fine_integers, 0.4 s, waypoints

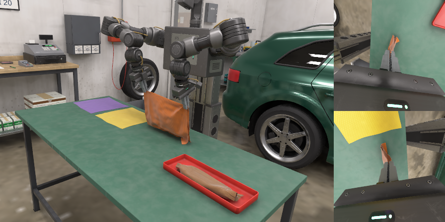R 378 -55 1036, -36 6 -93, -93 1 36, 2. L 380 264 1020, -36 -5 -93, 93 -1 -36, 3. Base. Camera 1307 1061 1389, -67 -67 -31, -72 69 5
37793,-5513,103586,20281,-20599,-4324,247,37968,26367,102024,-20420,-20450,4280,298,0,0,0

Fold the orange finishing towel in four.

42264,-5472,100725,20698,-20973,-3694,410,42396,26349,99187,-20817,-20828,3687,453,1,0,-1
